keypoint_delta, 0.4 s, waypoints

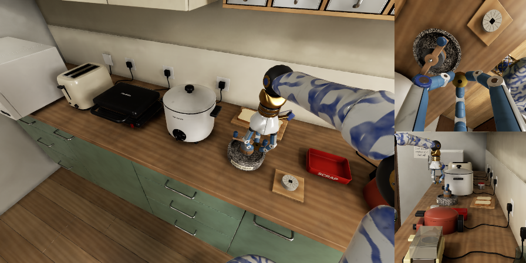R 212 463 419, 1 100 1, -26 1 -97, 23, tips 0 -20 146, 17 9 145, -16 9 145. Base. Camera 629, 0 69 73, 100 0 0

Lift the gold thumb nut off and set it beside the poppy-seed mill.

R498529438502500481494499516t500517491i485489491m517487489 B501500500
